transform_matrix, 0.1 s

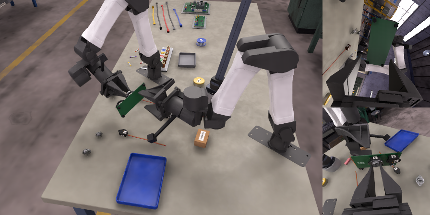R 330 -158 135, -4 90 -44, 100 0 -9, 18. L 308 -94 122, 0 -100 -1, 25 -1 97, 75. Camera 728 402 676, -53 -52 -67, -70 72 -1
right matrix: 0.081 0.996 -0.039 0.330 0.441 -0.001 0.897 -0.158 0.894 -0.090 -0.440 0.135; gripper: 0.018
left matrix: 0.968 0.252 -0.003 0.308 0.000 -0.014 -1.000 -0.094 -0.252 0.968 -0.014 0.122; gripper: 0.075

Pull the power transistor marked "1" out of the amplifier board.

right gripper: 0.013
left matrix: 0.968 0.252 -0.003 0.307 0.000 -0.014 -1.000 -0.096 -0.252 0.968 -0.014 0.123
